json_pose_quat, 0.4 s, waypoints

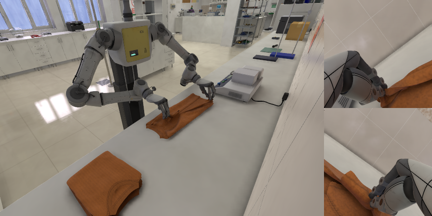R 579 -181 58, 50 1 -87, 87 3 50, 0, tips 17 42 135, 26 53 135, 5 52 135, -11 51 131. L 644 173 46, 50 2 -87, -87 -2 -50, 0, tips 18 -48 134, 27 -55 136, 6 -55 136, -11 -52 132. Base. Camera 1075 -676 571, -61 57 -55, 70 71 -4
{"right": {"position": [0.579, -0.181, 0.058], "rotation": [0.182, 0.673, 0.692, 0.185], "gripper": 0.000, "thumb": [0.017, 0.042, 0.135], "index": [0.026, 0.053, 0.135], "middle": [0.005, 0.052, 0.135], "ring": [-0.011, 0.051, 0.131]}, "left": {"position": [0.644, 0.173, 0.046], "rotation": [0.186, -0.692, 0.674, -0.179], "gripper": 0.000, "thumb": [0.018, -0.048, 0.134], "index": [0.027, -0.055, 0.136], "middle": [0.006, -0.055, 0.136], "ring": [-0.011, -0.052, 0.132]}, "base": [0.000, 0.000, 0.000]}

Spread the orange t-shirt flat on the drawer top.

{"right": {"position": [0.564, -0.181, 0.039], "rotation": [0.189, 0.671, 0.689, 0.196], "thumb": [0.024, 0.087, 0.108], "index": [0.017, 0.027, 0.121], "middle": [0.005, 0.040, 0.127]}, "left": {"position": [0.639, 0.173, 0.037], "rotation": [0.195, -0.689, 0.671, -0.191], "thumb": [0.024, -0.088, 0.108], "index": [0.017, -0.027, 0.121], "middle": [0.005, -0.039, 0.127]}}
